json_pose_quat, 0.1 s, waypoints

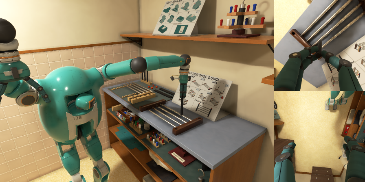R 401 -309 1252, 0 0 -100, -1 100 0, 126, tips 0 -75 146, 12 74 147, -12 74 147. L 467 549 1039, 0 -1 -100, -57 82 -1, 4, tips 0 12 145, 12 -11 147, -12 -7 146. Base. Camera 1050 -375 1485, -70 62 -36, 68 73 -4
{"right": {"position": [0.401, -0.309, 1.252], "rotation": [0.002, -0.005, 1.000, -0.002], "gripper": 0.126, "thumb": [0.000, -0.075, 0.146], "index": [0.012, 0.074, 0.147], "middle": [-0.012, 0.074, 0.147]}, "left": {"position": [0.467, 0.549, 1.039], "rotation": [0.000, -0.297, 0.955, -0.007], "gripper": 0.004, "thumb": [0.000, 0.012, 0.145], "index": [0.012, -0.011, 0.147], "middle": [-0.012, -0.007, 0.146]}, "base": [0.000, 0.000, 0.000]}

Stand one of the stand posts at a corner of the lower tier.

{"right": {"position": [0.400, -0.309, 1.253], "rotation": [0.000, 0.000, 1.000, -0.001]}, "left": {"position": [0.502, 0.482, 1.043], "rotation": [-0.003, -0.299, 0.954, -0.009], "gripper": 0.000, "thumb": [0.000, 0.003, 0.141], "index": [0.012, -0.002, 0.143], "middle": [-0.012, -0.001, 0.144]}}
